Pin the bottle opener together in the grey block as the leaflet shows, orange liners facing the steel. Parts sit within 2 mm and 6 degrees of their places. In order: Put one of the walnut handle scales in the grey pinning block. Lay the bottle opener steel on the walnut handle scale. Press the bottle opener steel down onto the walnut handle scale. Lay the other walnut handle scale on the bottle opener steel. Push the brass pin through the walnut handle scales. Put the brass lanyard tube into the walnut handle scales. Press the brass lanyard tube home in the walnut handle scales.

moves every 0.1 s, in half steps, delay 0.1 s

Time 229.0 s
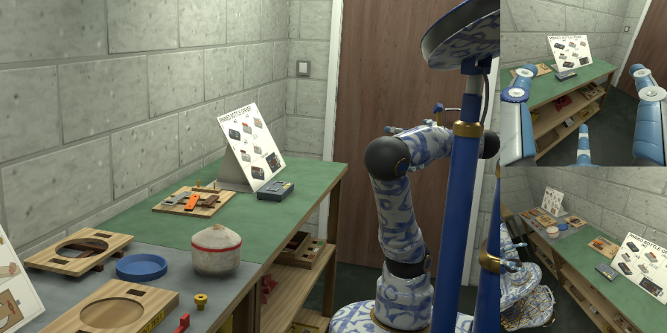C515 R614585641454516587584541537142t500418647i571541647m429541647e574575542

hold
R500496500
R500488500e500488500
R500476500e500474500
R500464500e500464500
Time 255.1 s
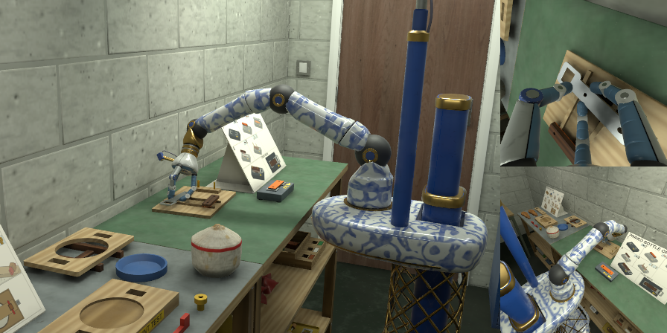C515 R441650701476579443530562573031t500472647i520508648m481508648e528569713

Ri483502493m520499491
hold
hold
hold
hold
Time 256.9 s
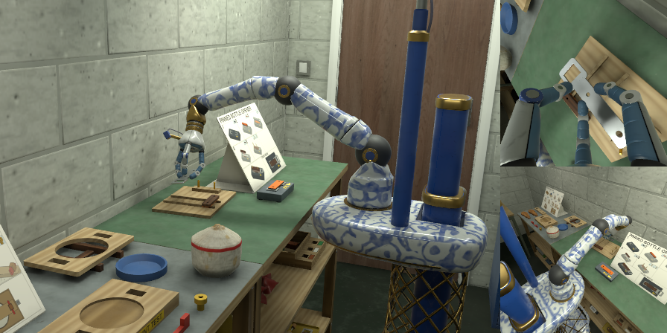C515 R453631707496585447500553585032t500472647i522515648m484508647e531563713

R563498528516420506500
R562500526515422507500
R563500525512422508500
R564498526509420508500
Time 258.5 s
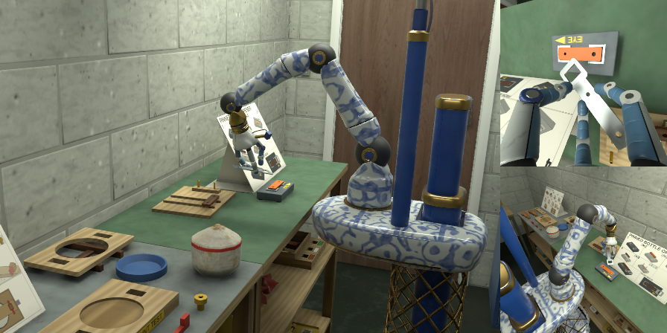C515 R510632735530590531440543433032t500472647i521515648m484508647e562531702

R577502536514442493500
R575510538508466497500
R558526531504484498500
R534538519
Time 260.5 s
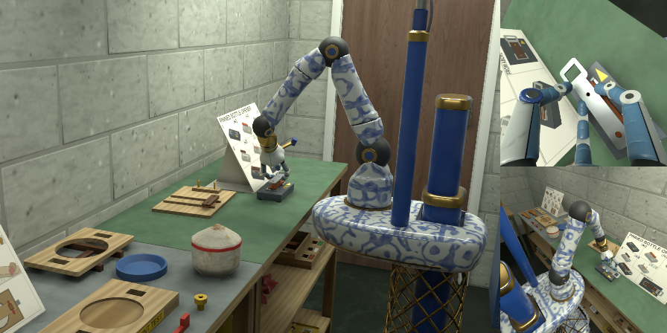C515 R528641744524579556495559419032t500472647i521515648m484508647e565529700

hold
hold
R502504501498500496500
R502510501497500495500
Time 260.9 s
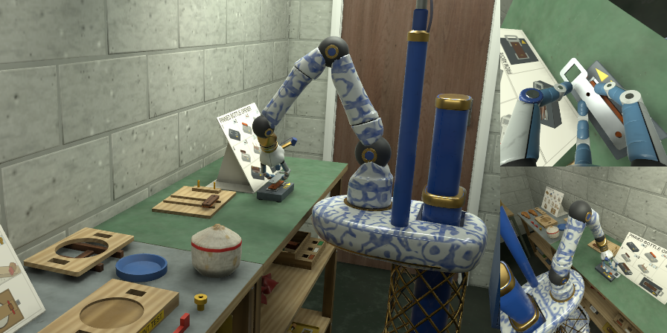C515 R528641744524579556495559419032t500472647i521515648m484508647e564530701

R502512501498500496500
R503510500
R500508500498500499500
R500508500
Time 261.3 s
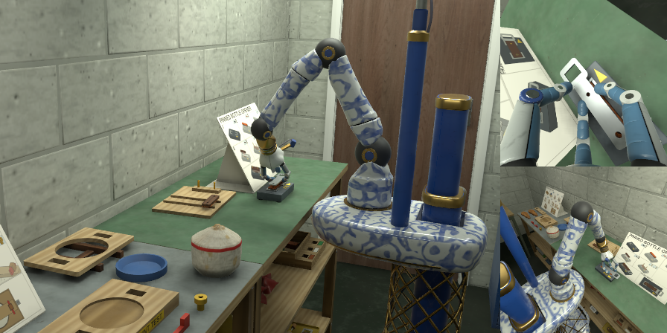C515 R528644745526579555497558419032t500472647i521515648m484508647e562531702

hold
hold
hold
Ri499500500m489506500
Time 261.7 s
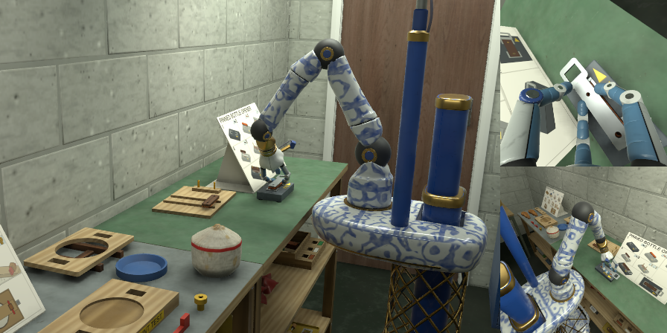C515 R528644745527579555497558418032t500472647i521515648m484508646e562531702

Ri500499500m491505498
Rm492505498
Rm490508499
Ri500501500m489509502
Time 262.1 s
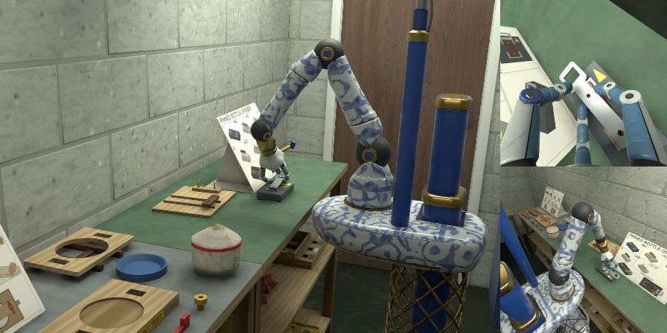C515 R528644745527579555497558418038t500472647i522515648m476512644e562531702

Ri500501500m498502502
Rm504497503
Rm508494503
Rm508494502
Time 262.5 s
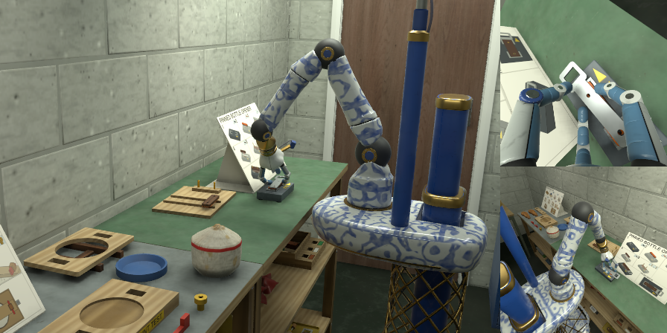C515 R528644745527579555497558418040t500472647i522516648m473514647e562531702

Rm508495501
Rm504498499
Rm501502497
Rt500501500i502498499m498505498
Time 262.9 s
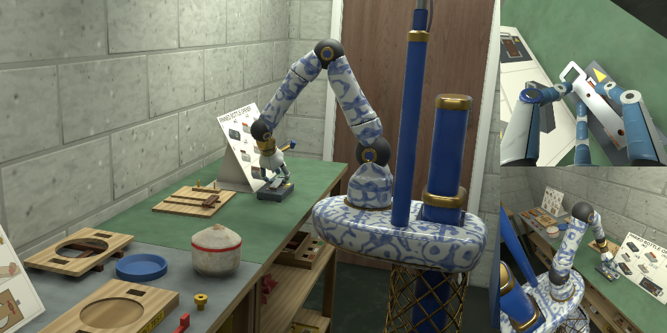C515 R528644745527579555497558418036t500472647i522516648m478509647e562531702

R500492500t500495500i506501499m492509499
R502482504502500501500t500490500i511504499m487512499
R509476523505504510500t500489500i511505500m488509500
R516476543510508516500i507504500m493504500
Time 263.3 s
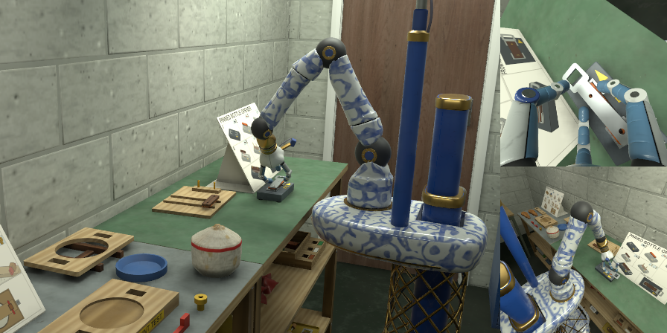C515 R529641747525579556494559419058t500463647i531518647m467520646e565530701

R518486552513510519500m498500501
R518494552513510519500
R514498539508508515500
R509500523505504510500
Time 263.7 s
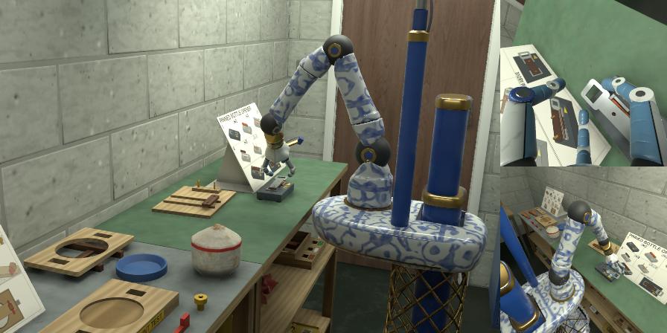C515 R532639758519577561480564425063t500460647i534520647m465520647e569528701

R505500510
hold
hold
hold
hold
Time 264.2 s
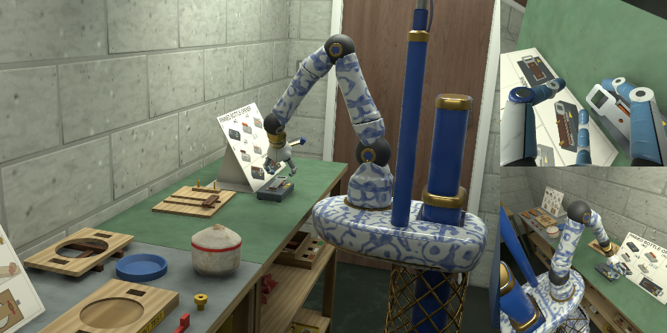C515 R533639759518577562479564426063t500460647i534520647m465520647e570528701

hold
R499506502
R499514502
R500516500
R500516500
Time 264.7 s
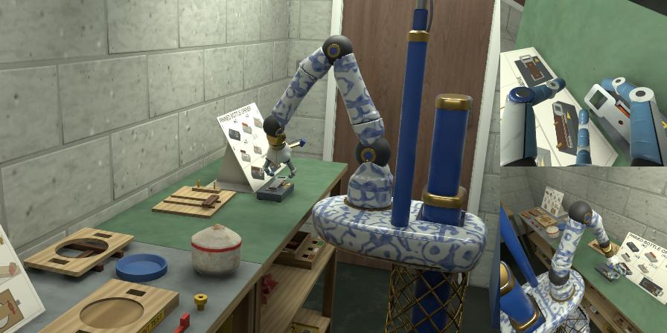C515 R533642759518577562479564426063t500460647i534520647m465520647e568529702

R500514500
R500512500e494506510
hold
hold
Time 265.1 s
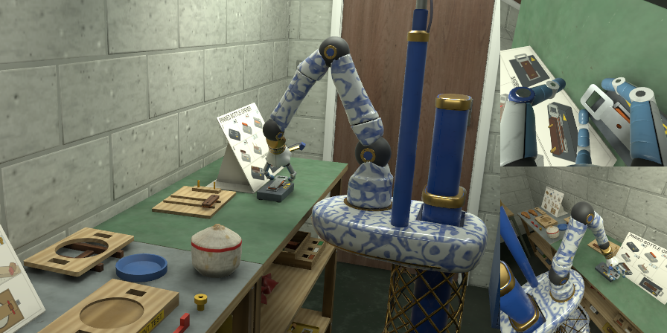C515 R533644759518577562479564426063t500460647i534520647m465520647e566530704

hold
hold
Ri494496500m507496500
hold
hold
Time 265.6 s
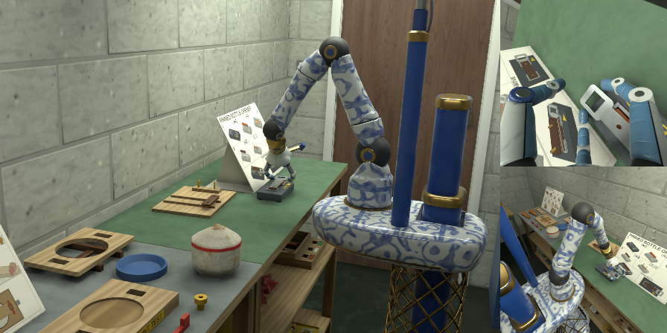C515 R533644759518577562479564426057t500460647i530517647m470517647e566530704

hold
Ri497498499m502499499
Ri496498499m503498499
Ri495497498m504498498
Ri494497497m505498498
Ri493498497
Rm506499499
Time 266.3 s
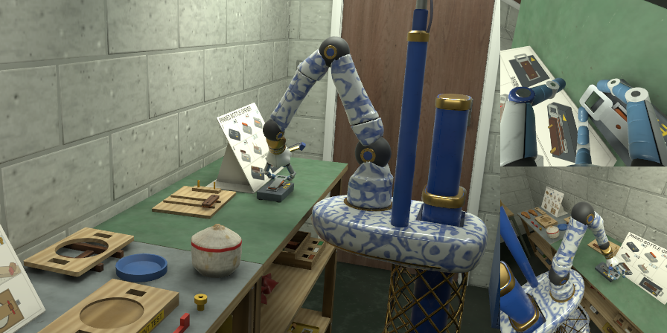C515 R533644759518577562479564426053t500460647i528515646m471515646e566530704

hold
hold
hold
hold
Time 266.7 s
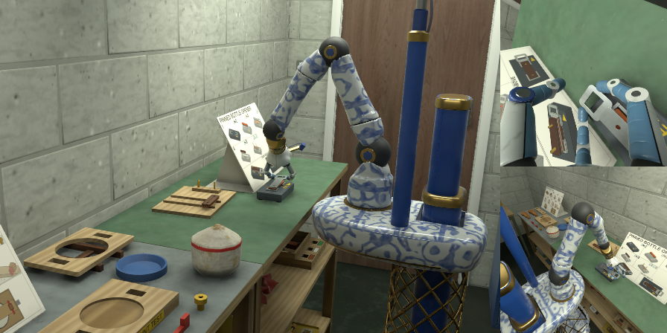C515 R533644759518577562479564426053t500460647i527515645m471516646e566530704

R500500497
hold
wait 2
R503498500500506500500
R507498498500512500500
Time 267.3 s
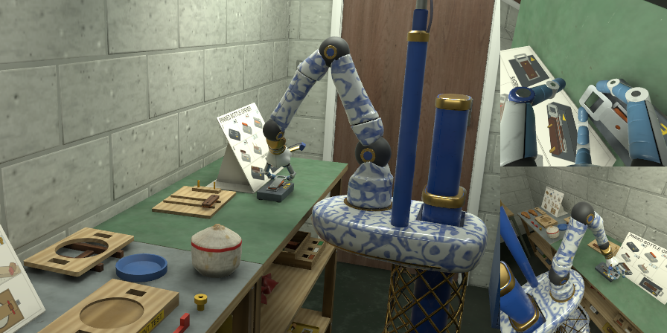C515 R533644759518577562479564426053t500460647i527515645m471516646e566530704

R507500498500512500500
R507500498500510500500
R506500500500506500500
hold
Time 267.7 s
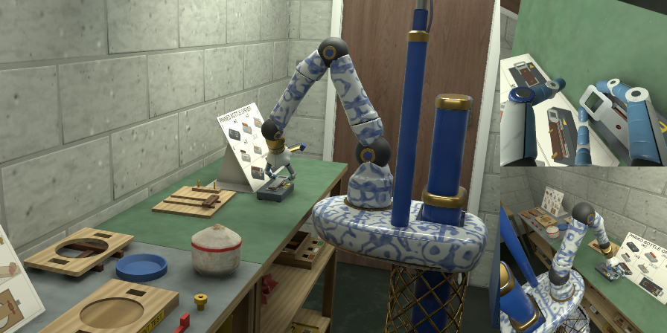C515 R535644758523577560473564428053t500460647i527515645m471516647e565530704

hold
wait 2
R500498500i509505500m492505500
Ri508505500m491505500
Ri508505500m491505500
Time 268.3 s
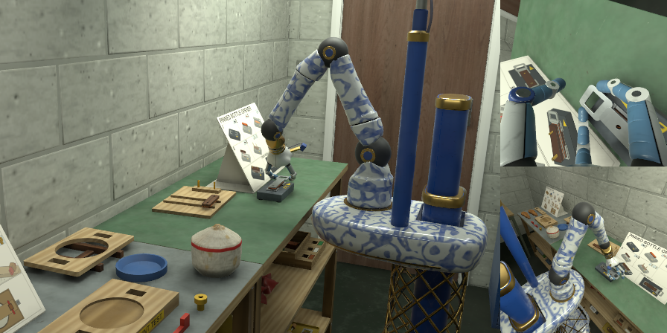C515 R535644758523577560472564428058t500460647i531517646m468518647e565530704

Rm497502500
Ri500501501m501500500
Rm503499500
Ri498499501
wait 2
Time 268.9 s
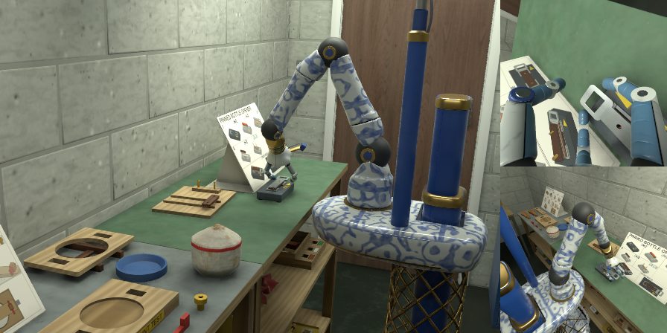C515 R535644758523577560472564428063t500460647i534520647m465520647e565530704

hold
R500490500t500506500i495497500m505497500
R497478497t500511500i490495500m509494500
R487468484t500503499i496498499m504497499
R476464466497506500500t500510497i487492496m513492496
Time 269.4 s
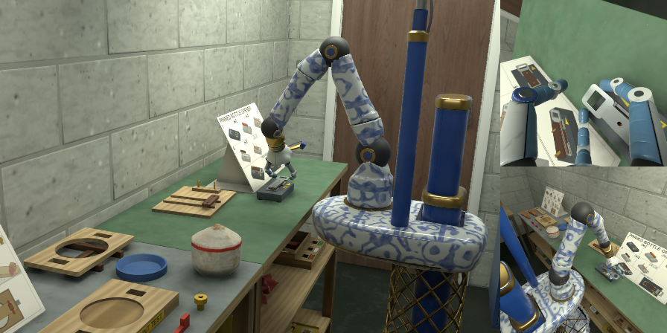C515 R534641758523577560472564428049t500468647i528516647m471516647e568529702

R464474453489524507500t500504500i497498500m503498500
R456488444478544513500t500504499i495497499m505498499
R456496447470562519500t500511497i487493495m513493495
R462500452468574525500t500501500i498499500m502499500
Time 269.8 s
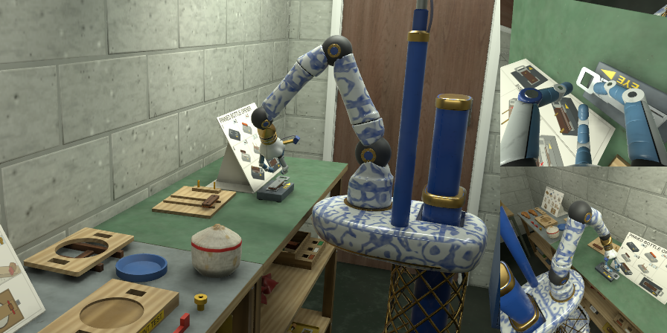C515 R526636746530585544451553431035t500473645i522512645m478513645e566530703

R464500456473578532500t500506499i492496498m508495498
R464500456479578534500t500494503i509505504m492505504
R467498456484578531500
R465500457489578528500t500494502
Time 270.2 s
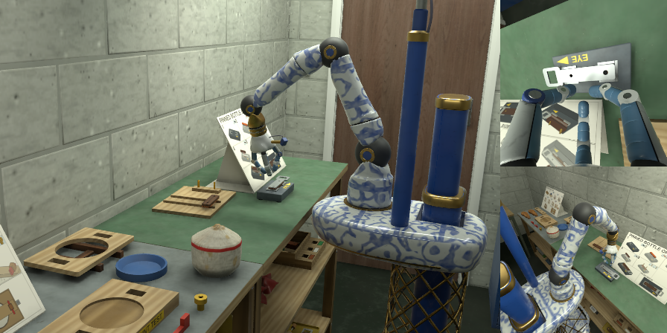C515 R518636735524597511410526465029t500476646i519511645m481511645e567530705

R463500458496578523500
R460500455501580517500
R458500456501578508500
R458500459500576503500
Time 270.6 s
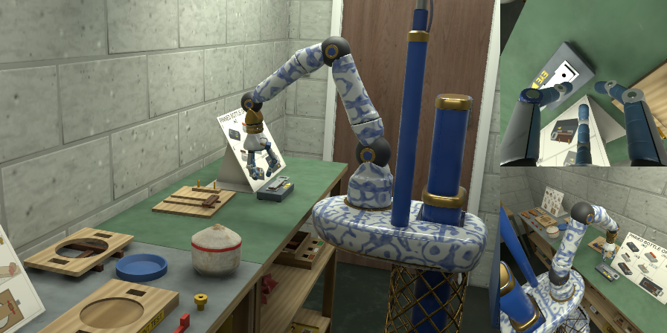C515 R509636725512599499404512524039t500472647i524514647m476514647e565530703

R457500461497576497500
R456500460491578492500
R455500464486578488500
R453502465480578486500
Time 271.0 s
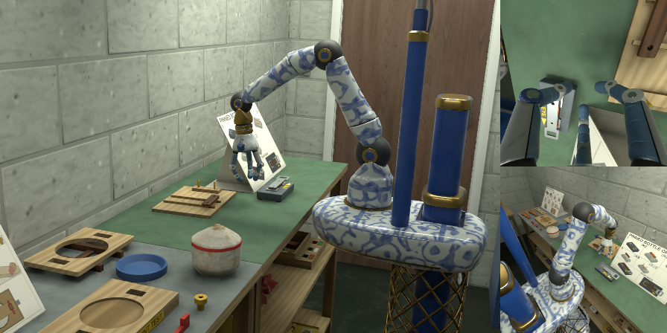C515 R499636715513598488434517573040t500472647i524514647m476514647e557534702

R455502467472576487500
R455502467465578491500
R455502467461578496500
R454502468459574499500
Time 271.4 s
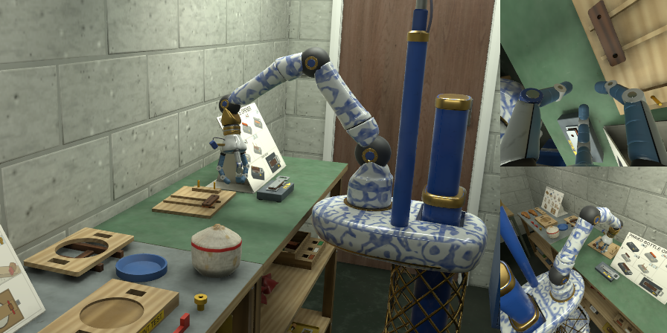C515 R488636707506591460488541591040t500472647i524514647m476514647e551540708

R446502465465560504500
R441504458474544506500
R444510460485524505500
R455516469496508505500
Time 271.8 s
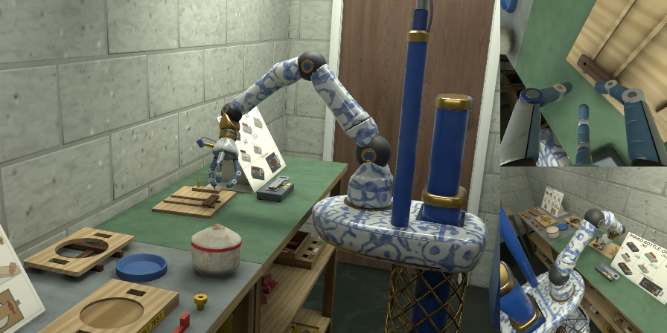C515 R475637698485580441522560576040t500472647i524514647m476514647e548543710

R474518481
R494518492
R500510500
hold
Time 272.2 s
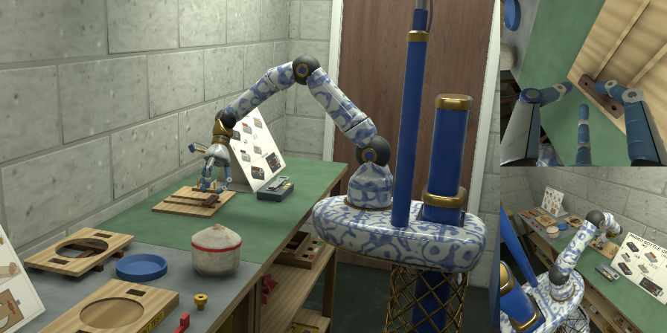C515 R470641694483579441523561576040t500472647i524514647m476514647e545545710

hold
hold
hold
R499508502500498500500
R499518502500496500500
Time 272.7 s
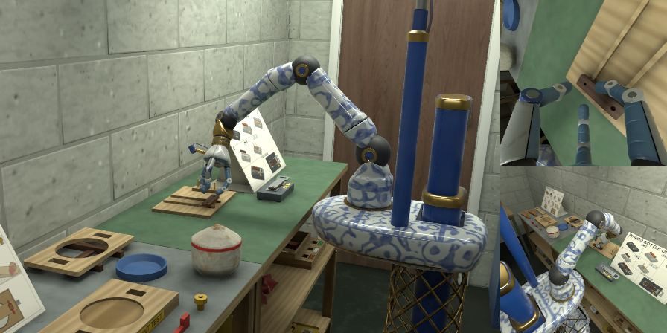C515 R470642694483579441522561576040t500472647i524514647m476514647e545545710

R499526502
R502528501500498500500
R502522501
R500516500
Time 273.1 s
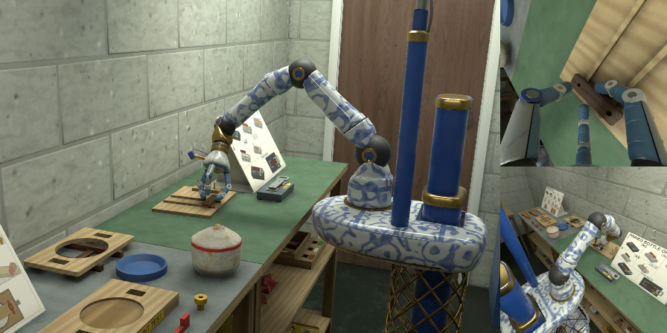C515 R470647695484579441521561576040t500472647i524514647m476514647e542548712

hold
hold
hold
R500500500i494497500m506496500
hold
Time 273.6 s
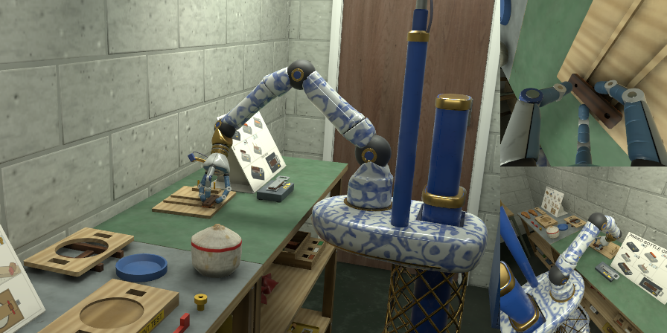C515 R470648695484579441521561576038t500472647i523513647m477514647e542549712

hold
Ri496498499m504498499
Ri493497499m506498499
Ri491496498m508498498
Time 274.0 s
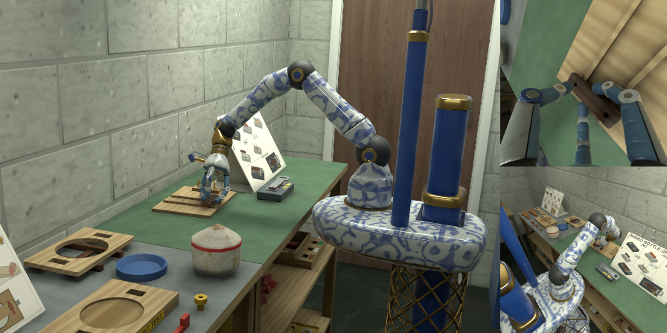C515 R470648695484579441521561576033t500472647i520511647m480511647e542549712

Ri489496497m509498497
Ri488497495m511498496
Ri487498494m512498495
hold
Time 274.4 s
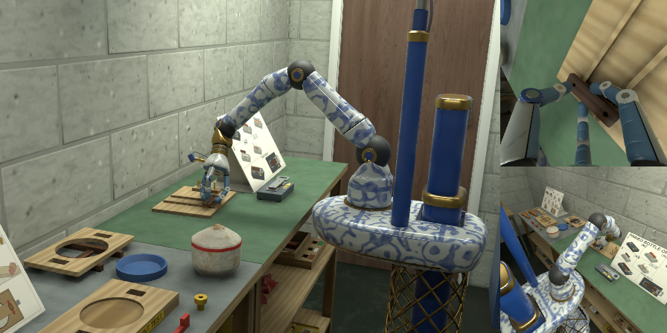C515 R470648695484579441521561576031t500472647i519509647m480510647e542549712

hold
hold
R500490500
R500480500
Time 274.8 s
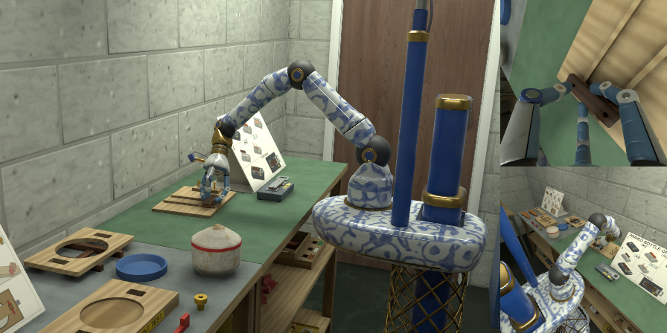C515 R470647695484579441521561576031t500472647i519509647m480510647e542548712

R500468500
R502456501500496500500
R512444510507482498500
R521442518515466497500
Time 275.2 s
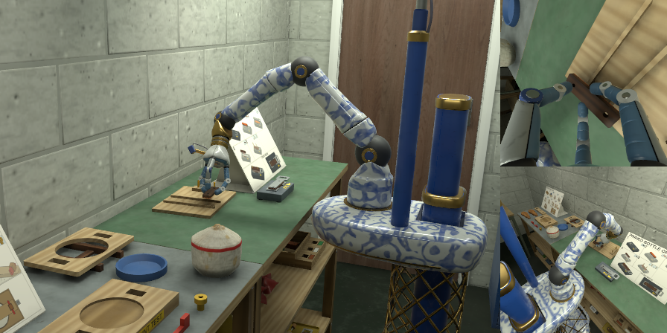C515 R471638696488580442516559579031t500472647i519509646m480510647e545545710

R530458523524446500500
R535476527530428502500
R538490530532422506500
R541496529529422509500
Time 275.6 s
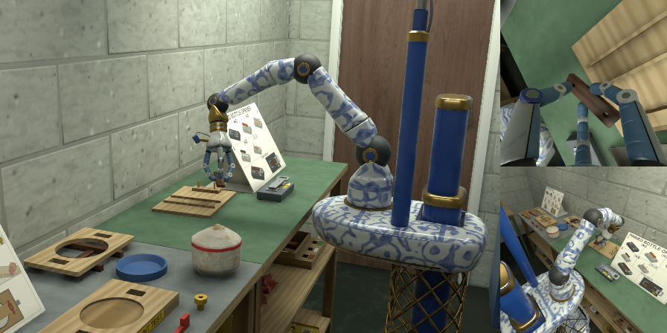C515 R479632702509591460473541587031t500472647i519509646m480510647e546543706

R543498529525422511500
R543500529519422511500
R542500531514420512500
R542500531509420511500
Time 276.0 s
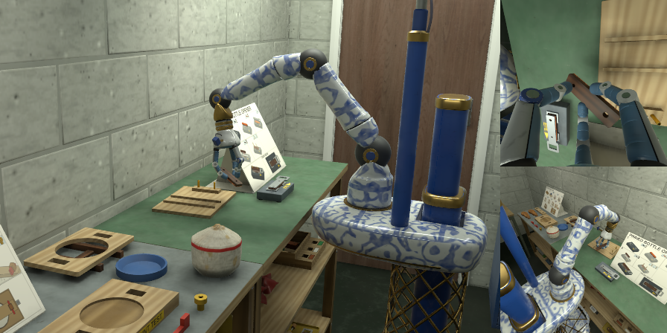C515 R489632709517597483425524561031t500472647i519509646m480510647e551538703

R544500532505422507500
R544498532502424501500
R542498531501422496500
R541500529501422490500
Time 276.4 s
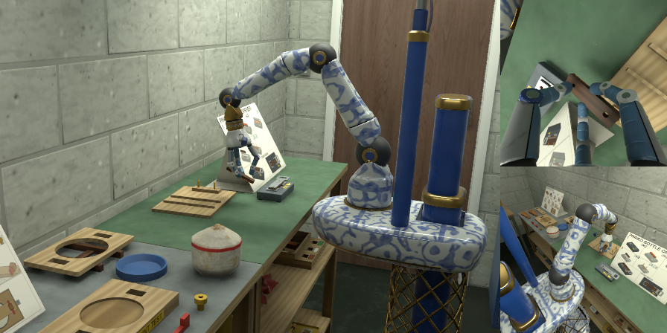C515 R499632716520598497402521507031t500472647i519509646m480510647e557534703

R541500529502424486500
R542500531504422483500
R542500528510424479500
R542500528517424477500
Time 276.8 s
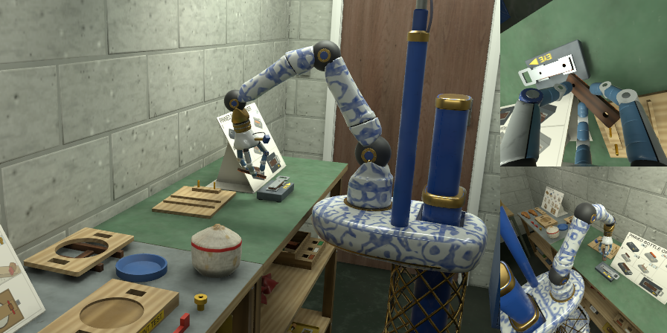C515 R509632724529594515418533453031t500472647i519509646m480510647e560532703

R543500526522422477500
R545500528525424480500
R551502533524434484500
R555506537520448488500
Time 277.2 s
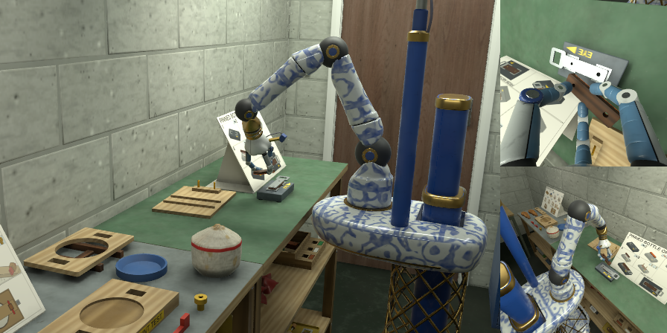C515 R519632731525585547460553425031t500472647i519509646m480510647e567528697

R551516533514472493500
R538524527507492498500
R521524515
R509520505500500500500
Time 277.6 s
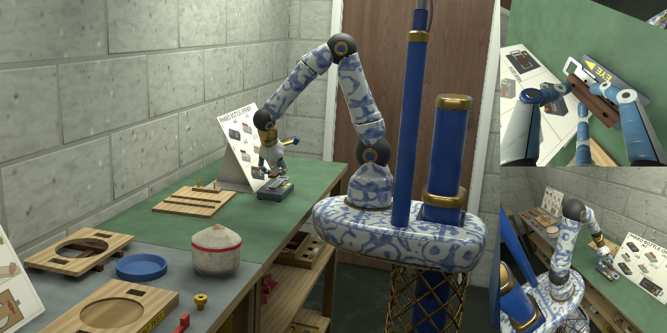C515 R527636737521581555472559424031t500472647i519509646m480510647e570527697

R503512500
hold
hold
hold
hold
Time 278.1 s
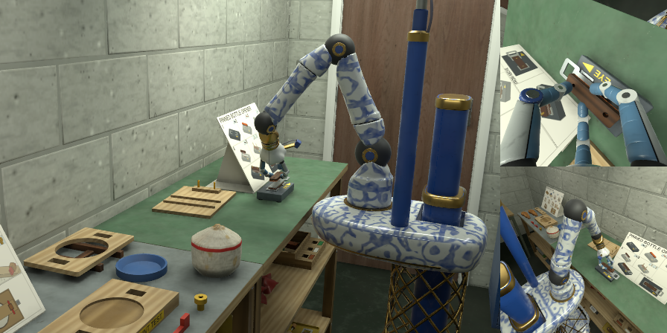C515 R527638737521581555472559424031t500472647i519509646m480510647e569527697

R500506500502502504500
R498514499503504508500
R498516499503504508500
R501516498
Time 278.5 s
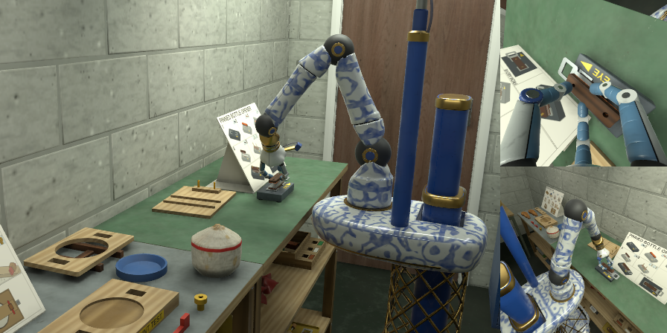C515 R527640737519581556467559426031t500472647i519509646m480510647e568528697

R503514500
R500510500
hold
hold
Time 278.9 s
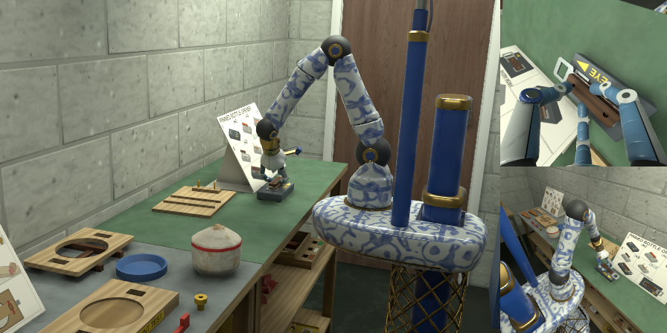C515 R527643737519581556467559426031t500472647i519509646m480510647e566528697

hold
Ri510506500m495503500
Ri510506499m492505500
Ri510505498m489506500
Ri505503500m496503500
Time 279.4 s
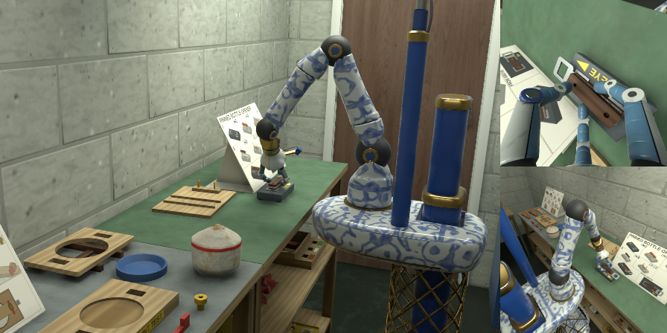C515 R527643737519581556467559426043t500472647i527514645m473515647e566528697

Ri499501501m501500500
Ri497500502m504498500
Ri496499501
hold
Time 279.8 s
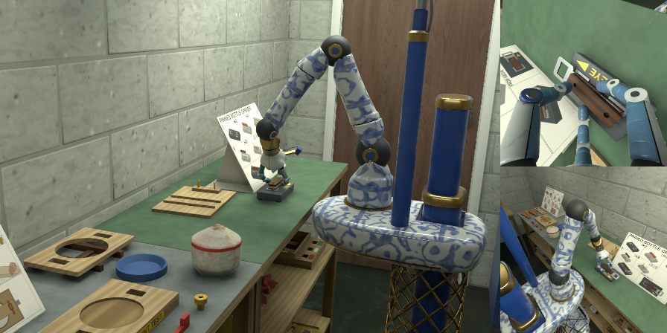C515 R527643737518581556467559426042t500472647i526515647m474514647e566528697

hold
hold
R500488500t500506500i495498500m506497500
R497476497500502500500
R480466486496504502500t500506500i495497500m506497500
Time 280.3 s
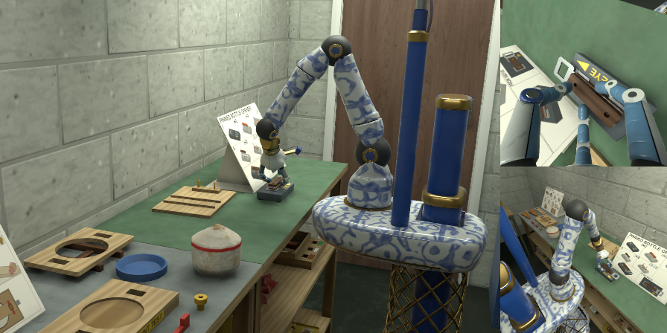C515 R527641737518581556467559426035t500475647i523513647m478513647e568528697

R461462475492508503500t500504500i495497500m504498500
R445474466487514510500t500508497i490494496m511494495
R433490458480518514500t500501500i498499500m501499500e481510516
R427498459474520515500m499501500
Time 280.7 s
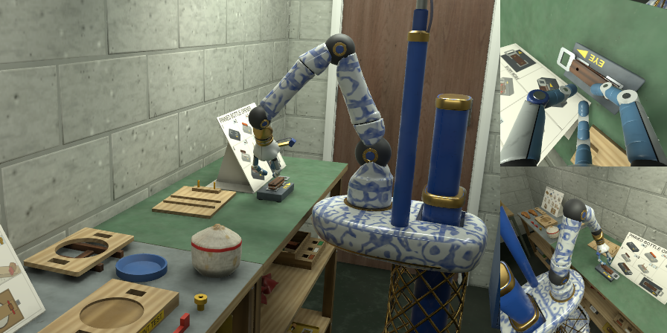C515 R517635730518586548458551425017t500483645i515509645m486508645e567528697

R426500466473522516500
R422500478474522518500
R417500490474522518500
R417502505474522518500
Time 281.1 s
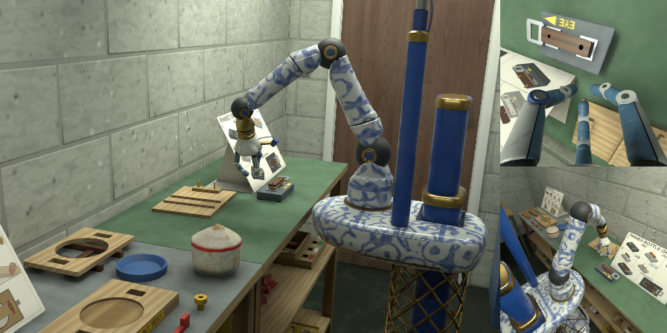C515 R500634723513595528441530425023t500480647i517510647m483510646e560533703

R418502519474522518500
R420502526474520518500
R423502532476520516500
R432508531482514511500
